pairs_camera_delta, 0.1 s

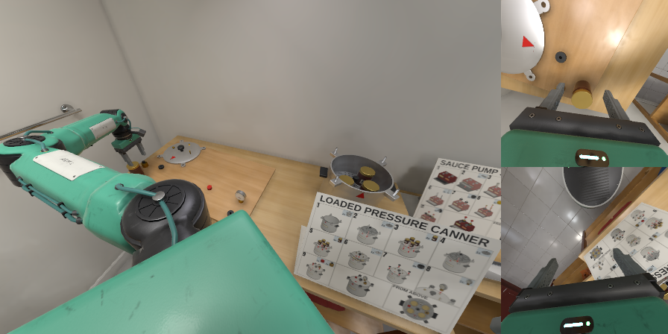R 372 246 185, 0 75 66, -54 -55 63, 110. L -564 -44 829, 1 75 66, -22 64 -73, 77. Base. Head 57 41. Camera 1452, 0 -75 -66

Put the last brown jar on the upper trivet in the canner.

R: position x=+0 y=-1 z=+0 | L: position x=-42 y=-1 z=+13 rotation rx=+0.4 ry=-1.8 rz=-0.9 | base forward=+0 left=+0 turn_left=+0.0 | head pan=-0.1 tilt=+0.0
